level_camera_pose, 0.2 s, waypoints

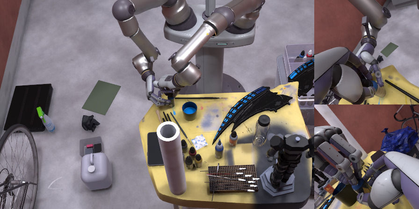R -98 1374 967, 84 25 -48, -48 -5 -88, 23, tips 17 30 137, 24 70 138, 5 69 138, -11 28 71. L -88 1330 968, 0 100 -1, 84 -1 -54, 16, tips 17 -35 136, 24 -66 137, 6 -68 138, -11 -28 70. Camera 1423, -9 82 56, 99 11 0
R475843492584525452452495412023t500500500i500500500m500500500r500500500 L478832492500600499584499446016t500500500i500500500m500500500r500500500

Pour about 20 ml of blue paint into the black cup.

R475844492584525453452495412009t502539485i498477491m500481490 L478833492500600499584499446015t500501500i500500499m500499500r500500501
